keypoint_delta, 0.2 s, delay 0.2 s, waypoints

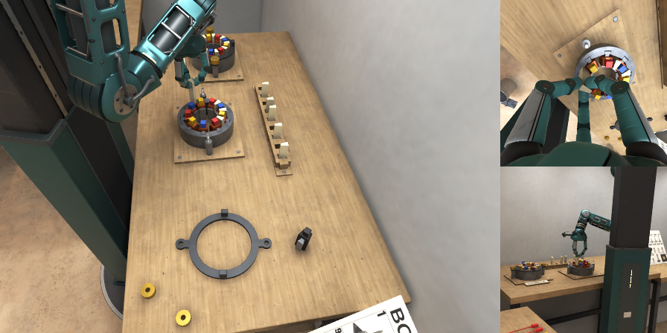R -135 527 703, 1 100 0, 63 -1 -78, 6, tips 0 -11 151, 10 6 151, -10 6 151. Base. Camera 665, 4 78 62, 100 -5 0

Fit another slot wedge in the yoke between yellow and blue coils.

R500511500497500504503500496t500518489i474486480m525486482 B501500500
